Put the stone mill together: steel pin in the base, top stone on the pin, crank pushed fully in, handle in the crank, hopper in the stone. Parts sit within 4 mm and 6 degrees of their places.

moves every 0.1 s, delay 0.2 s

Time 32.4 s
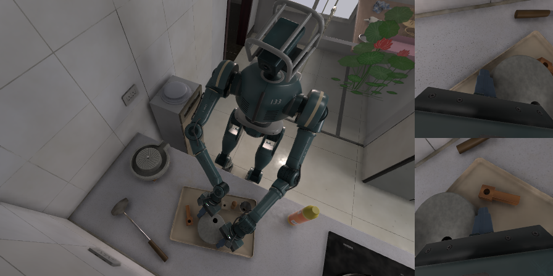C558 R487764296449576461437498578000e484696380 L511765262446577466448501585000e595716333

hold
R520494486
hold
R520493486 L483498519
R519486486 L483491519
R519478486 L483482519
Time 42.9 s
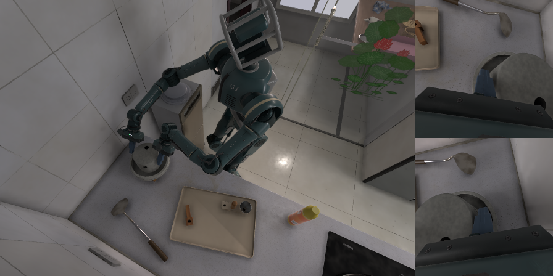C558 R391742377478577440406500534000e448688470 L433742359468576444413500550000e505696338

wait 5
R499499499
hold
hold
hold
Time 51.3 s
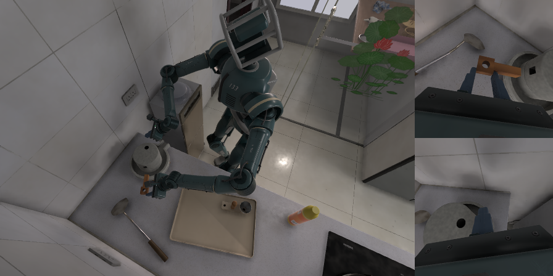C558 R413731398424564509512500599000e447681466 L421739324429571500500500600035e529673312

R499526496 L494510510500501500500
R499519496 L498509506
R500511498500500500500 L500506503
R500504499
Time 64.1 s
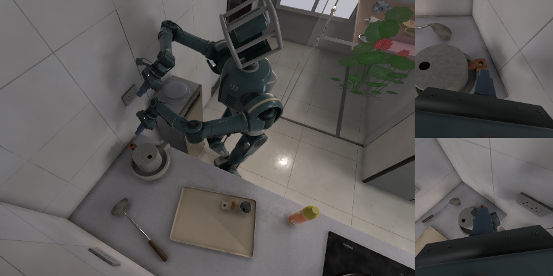C558 R417666414431564466456500590000e448642507 L400724398437564456442500582000e485674368

hold
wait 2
B499501502
B493505512
B483511528
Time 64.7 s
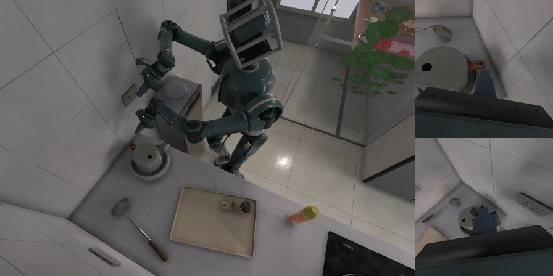C558 R417666414431564466456500590000e448642507 L400723398437564456442500582000e485674368

L502499499 B473517542
B470519546
B475516539
R498500501 B487509521
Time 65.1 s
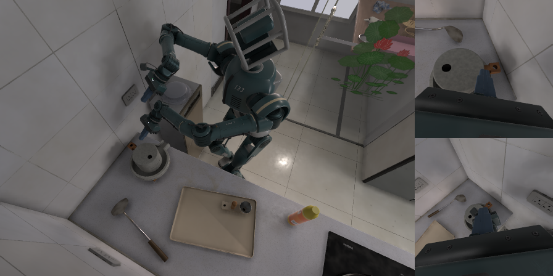C558 R429666400435564460448500585000e453642494 L414723382442564450435500576000e505674359

B495505511
B495509516
B489517530
B484524540
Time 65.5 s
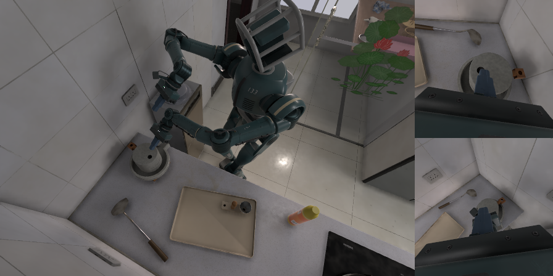C558 R439666390437564456442500582000e456642486 L425723371445564447430500572000e515674354

B483525541
B486521533
B492512520
B497506510
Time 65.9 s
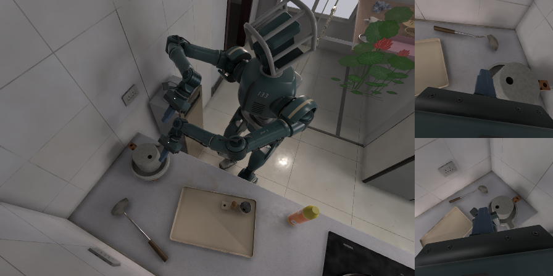C558 R456666371443564449433500575000e462642468 L444723350451564441423500563000e536674344

B499507511
B498515522
B496523532
B495526535
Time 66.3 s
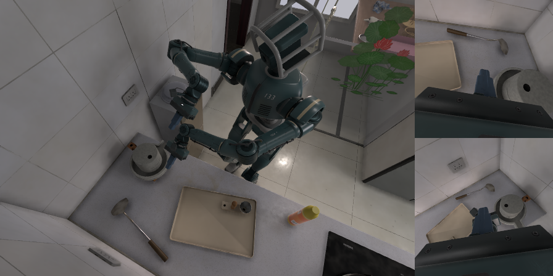C558 R461666364445564446430501572000e464642460 L451723343454564439420500560000e543674340

B496524531
B497517523
hold
hold
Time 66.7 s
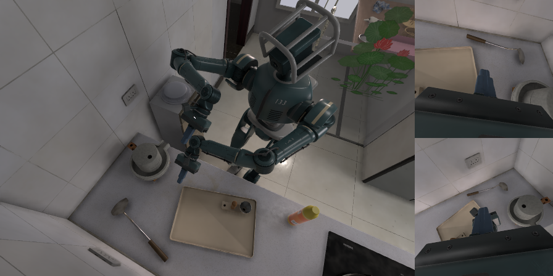C558 R477666345450564442424500565000e469642442 L468723323460564435415500552000e559674330

hold
hold
hold
hold
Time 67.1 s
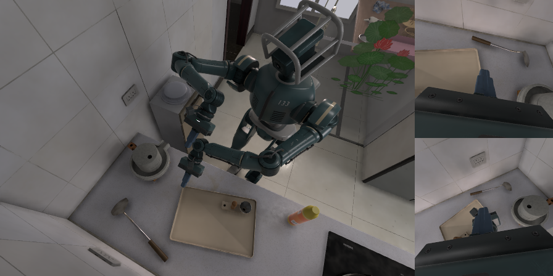C558 R478666345451564441423500564000e469642442 L469723323461564434414500551000e559674330

hold
L506493494500503500538
L514486486500506500500
L522478478500508500500
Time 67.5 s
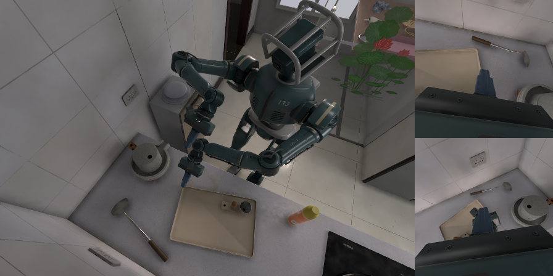C558 R478666344451564441423500564000e469642442 L470723322460564435414500552000e561673328

R501501499500499500540 L527472474500511500500
R504506497500496500540 L531468471500512500500
R508513494500492500540 L532468470500513500500
R513520490500488500540 L533469470500513500500
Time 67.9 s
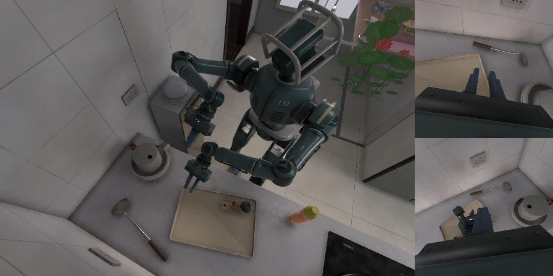C558 R479667344452564440422500563004e469643442 L480713313451564441423500563032e577666311

R516526487500485500500 L534470470500512499500
R519529485500482500500 L536471471500512499500e556484479
R520530485500481500500 L537473472500512500500e557486484
R520530486500481500500 L539474473500511500500e559491488
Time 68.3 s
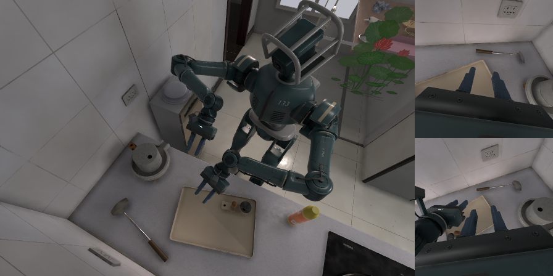C558 R485676339464564432412500547040e467650442 L495699300441564451436500577038e601659300

R520529486500481500500 L541476473500511500500e558494493
R519529487499481500500 L542478473500511500500
R519529487499481499500 L542479475500510500500
R519529487500481499500 L541481477500509499500
